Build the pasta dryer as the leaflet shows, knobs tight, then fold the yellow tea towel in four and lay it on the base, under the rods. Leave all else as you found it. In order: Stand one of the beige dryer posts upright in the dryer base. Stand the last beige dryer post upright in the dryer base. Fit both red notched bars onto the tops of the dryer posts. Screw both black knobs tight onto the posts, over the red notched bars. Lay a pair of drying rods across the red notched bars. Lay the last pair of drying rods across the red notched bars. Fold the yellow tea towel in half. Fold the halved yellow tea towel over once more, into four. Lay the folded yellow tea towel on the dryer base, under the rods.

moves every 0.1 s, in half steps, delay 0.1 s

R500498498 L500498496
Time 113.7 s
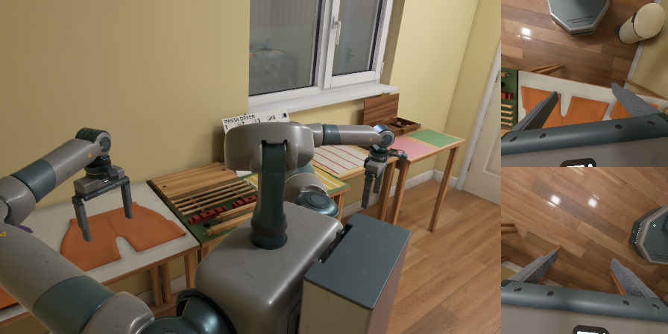C526 R622685555500600500443500418128e539615541 L400659467500600500443500418128e380603385

R500494498 L500494496
R500484496e498490500 L500486496e502490504
R500470496e498474500 L500472498e502474504
R500456496e498458500 L500456498e502458504
R500444498e498448500 L500444496e504448504
R500438498e498448500 L502438496e504448504
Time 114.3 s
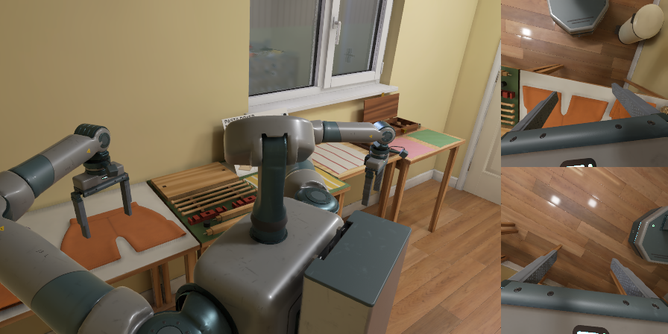C526 R622682555500600500443500418128e539612541 L400657467500600500443500418128e380599385

R500436498e498448500 L500438496e504448504
R500440496e498450500 L500442498e503450506
R500448496e498452500 L500448498e502452504
R500448496e498452500 L502448498e501452506
R500444498e498448500 L502444496e502448504
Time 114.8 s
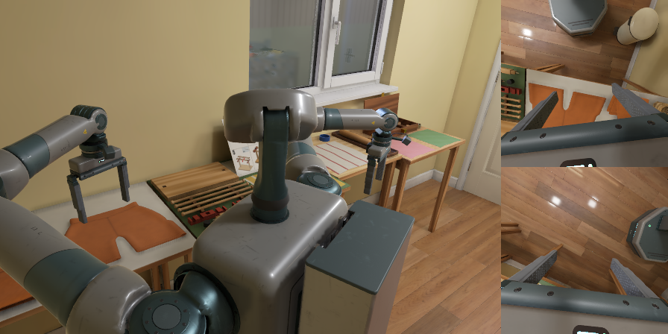C526 R622668555500600500443500418128e539600541 L400643467500600500443500418128e380588385

R500442498e498448500 L500444496e502448504
R500444498e498448500 L500444496e502448504
R500444496e498448500 L500446496e502448504
R500444496e498448500 L500444498e502448504
R500444496e498446500 L500444498e502448504
